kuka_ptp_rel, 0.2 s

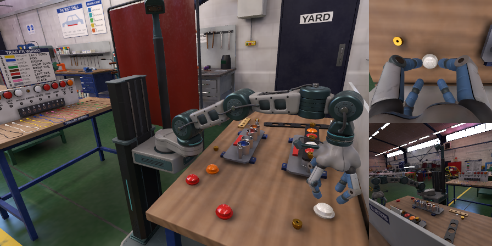R joints 20 -10 56 35 0 89 -55, 732 -146 86, 0 0 -100, 71 71 0, 58, tips 0 -39 157, 38 0 157, 0 38 157, -38 0 157. Torso joints 538. Base. Camera 642 -802 524, -48 80 -35, 87 49 -7

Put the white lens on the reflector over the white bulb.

PTP_REL {A1 1.71, A2 -2.12, A3 -1.06, A4 5.76, A5 0.42, A6 -4.69, A7 -0.01}
GRIP(58.2)
